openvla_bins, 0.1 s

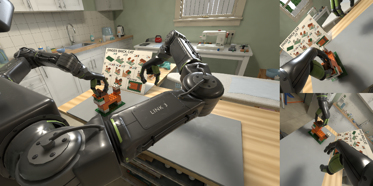R 51 -57 673, 5 86 50, -87 -21 44, 46, tips 15 16 124, 24 77 126, 6 77 125, -10 40 66, -22 39 59. L -204 -4 713, 9 84 53, -62 46 -63, 29, tips 16 -25 124, 24 -69 125, 7 -69 125, -10 -43 56, -22 -42 51. Base. Camera 490, -6 -86 -51

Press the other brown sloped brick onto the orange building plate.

128 128 128 128 128 128 122 128 128 128 128 128 128 128 128 128 128 128 128 128 128 128 128 126 127 128 128 128 117 127 133 128 128 123 128 128 122 128 128 130 131 128 129 131 128 128 128
